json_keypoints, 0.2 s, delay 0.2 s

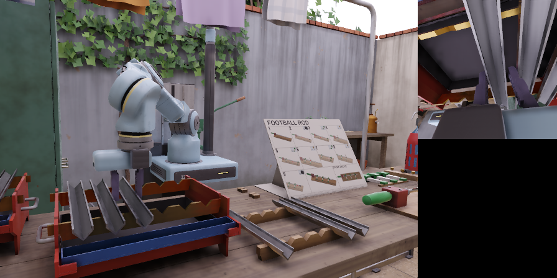R 644 -348 126, -5 0 -100, 2 -100 -1, 33. Camera 1198 -473 295, -88 46 -10, 46 89 2
{"arm": {"points": [650.4, -348.5, 246.2, 644.0, -321.3, 126.5, 644.8, -374.7, 126.2]}}

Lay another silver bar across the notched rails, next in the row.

{"arm": {"points": [653.5, -334.8, 271.7, 647.0, -306.2, 152.0, 647.9, -362.6, 151.7]}}
